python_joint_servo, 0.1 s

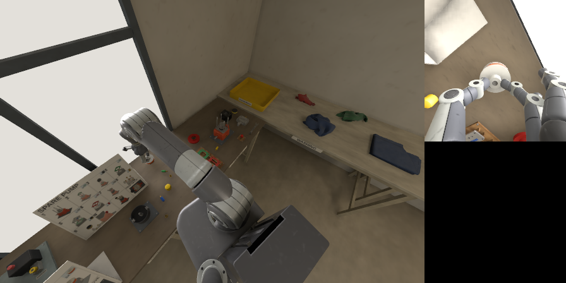R joints -17 68 -2 69 -11 51 25, 709 184 889, 0 0 -100, 92 -40 0, 21, tips 0 -24 175, 30 97 175, 0 21 177, -30 98 175. Torso joints 925. Base. Camera 0 113 1786, 48 -35 -80, -59 -81 0
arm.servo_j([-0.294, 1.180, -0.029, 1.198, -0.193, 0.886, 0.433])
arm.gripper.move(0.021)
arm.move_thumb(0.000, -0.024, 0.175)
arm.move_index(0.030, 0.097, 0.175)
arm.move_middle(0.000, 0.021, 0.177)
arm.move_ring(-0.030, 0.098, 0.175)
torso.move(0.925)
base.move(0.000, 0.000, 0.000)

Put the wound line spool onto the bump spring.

arm.servo_j([-0.275, 1.068, -0.027, 1.371, -0.177, 0.817, 0.434])
arm.gripper.move(0.007)
arm.move_thumb(0.000, -0.010, 0.170)
arm.move_index(0.030, 0.095, 0.176)
arm.move_middle(0.000, 0.002, 0.170)
arm.move_ring(-0.030, 0.094, 0.177)
